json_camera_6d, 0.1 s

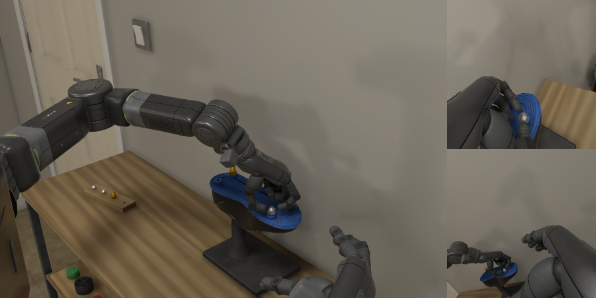R 106 144 688, -43 -15 89, 82 -47 31, 96, tips 15 -12 123, 21 106 124, 4 106 125, -13 107 122, -28 104 102. L 99 128 1071, 5 90 43, -100 6 -2, 10, tips 17 -29 106, 17 -65 107, 6 -43 72, -10 -41 61, -22 -40 55. Base. Camera 785, -6 -90 -43
{"right": {"position": [0.106, 0.144, 0.688], "rotation": [-0.374, -0.868, -0.326, 0.824, -0.473, 0.313], "gripper": 0.096, "thumb": [0.015, -0.012, 0.123], "index": [0.021, 0.106, 0.124], "middle": [0.004, 0.106, 0.125], "ring": [-0.013, 0.107, 0.122], "little": [-0.028, 0.104, 0.102]}, "left": {"position": [0.099, 0.128, 1.071], "rotation": [0.045, 0.424, -0.905, -0.998, 0.061, -0.021], "gripper": 0.010, "thumb": [0.017, -0.029, 0.106], "index": [0.017, -0.065, 0.107], "middle": [0.006, -0.043, 0.072], "ring": [-0.010, -0.041, 0.061], "little": [-0.022, -0.040, 0.055]}, "base": [0.000, 0.000, 0.000]}

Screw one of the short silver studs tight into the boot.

{"right": {"position": [0.106, 0.144, 0.688], "rotation": [-0.376, -0.868, -0.326, 0.823, -0.474, 0.312], "gripper": 0.096, "thumb": [0.015, -0.012, 0.123], "index": [0.021, 0.106, 0.124], "middle": [0.004, 0.106, 0.125], "ring": [-0.013, 0.107, 0.122], "little": [-0.028, 0.104, 0.102]}, "left": {"position": [0.098, 0.128, 1.071], "rotation": [0.490, 0.350, -0.798, -0.870, 0.246, -0.427], "gripper": 0.010, "thumb": [0.017, -0.029, 0.106], "index": [0.017, -0.065, 0.107], "middle": [0.006, -0.043, 0.074], "ring": [-0.010, -0.039, 0.064], "little": [-0.021, -0.038, 0.058]}, "base": [0.000, 0.000, 0.000]}
